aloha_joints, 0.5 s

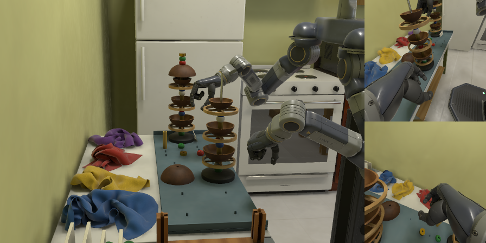R joints 48 48 -73 118 20 -71 55, 526 -96 236, 34 31 -89, 94 -3 34, 12, tips 16 27 123, 16 65 124, 6 43 73, -10 40 65, -21 40 59. L joints 85 37 -71 108 81 -97 -22, 354 217 140, -29 -30 -91, -72 70 0, 19, tips 15 -23 125, 16 -71 125, 6 -43 74, -10 -40 66, -22 -39 60. Torso joints 622. Base. Camera 747 1347 601, -11 -95 -28, -99 11 1
[1.484, 0.647, -1.245, 1.882, 1.410, -1.689, -0.392, 0.20, 0.015, -0.023, 0.125, 0.016, -0.071, 0.125, 0.006, -0.043, 0.074, -0.010, -0.040, 0.066, -0.022, -0.039, 0.060, 0.837, 0.829, -1.276, 2.057, 0.353, -1.231, 0.960, 0.12, 0.016, 0.027, 0.123, 0.016, 0.065, 0.124, 0.006, 0.043, 0.073, -0.010, 0.040, 0.065, -0.021, 0.040, 0.059, 0.622, 0.000, 0.000, 0.000]

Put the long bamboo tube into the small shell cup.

[1.484, 0.648, -1.244, 1.882, 1.411, -1.690, -0.392, 0.20, 0.015, -0.023, 0.125, 0.015, -0.071, 0.125, 0.006, -0.043, 0.074, -0.010, -0.040, 0.066, -0.021, -0.039, 0.060, 0.742, 0.735, -1.250, 1.960, 0.066, -1.388, 1.265, 0.18, 0.015, 0.025, 0.124, 0.015, 0.069, 0.125, 0.006, 0.043, 0.074, -0.010, 0.040, 0.066, -0.021, 0.039, 0.060, 0.622, 0.000, 0.000, 0.000]
